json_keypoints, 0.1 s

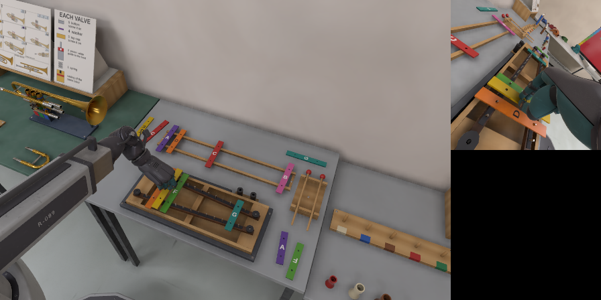R 586 92 81, 2 -1 -100, 31 -95 2, 4, tips 16 40 120, 23 55 121, 6 62 123, -8 29 64, -17 31 57. Base. Camera 263 -474 1000, 48 43 -76, 68 -74 1
{"arm": {"points": [583.7, 93.1, 201.1, 582.6, 102.9, 80.9, 590.0, 80.2, 81.3], "thumb": [16.0, 39.6, 120.1], "index": [22.7, 54.6, 121.1], "middle": [6.5, 62.5, 122.6], "ring": [-7.6, 28.8, 64.1], "little": [-16.8, 30.7, 56.7]}, "base": [0.0, 0.0, 0.000]}

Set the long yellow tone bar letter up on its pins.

{"arm": {"points": [583.2, 93.0, 197.0, 582.6, 101.2, 76.8, 589.0, 81.7, 77.2], "thumb": [16.7, 46.3, 117.5], "index": [22.7, 54.3, 121.5], "middle": [6.4, 57.6, 120.9], "ring": [-8.0, 29.0, 63.3], "little": [-16.0, 30.8, 57.2]}, "base": [0.0, -0.1, 0.000]}
